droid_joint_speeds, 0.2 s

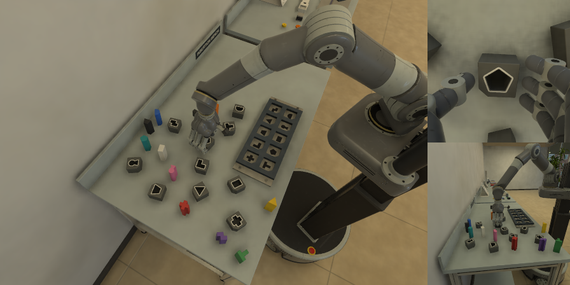R joints -53 55 -13 87 4 46 -82, 499 427 50, 0 0 -100, -24 97 0, 64, tips 0 -45 176, 30 42 178, 0 42 178, -30 42 178. Torso joints 881. Base. Camera 65 776 927, 39 -35 -85, -63 -78 3

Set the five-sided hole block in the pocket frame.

[0.02, 0.07, 0.02, -0.03, 0.02, -0.05, 0.01, 0.58, 0.000, 0.000, 0.000, 0.000, 0.000, 0.000, 0.000, 0.000, 0.000, 0.000, 0.000, 0.000, 0.000, 0.000, 0.000, 0.00]
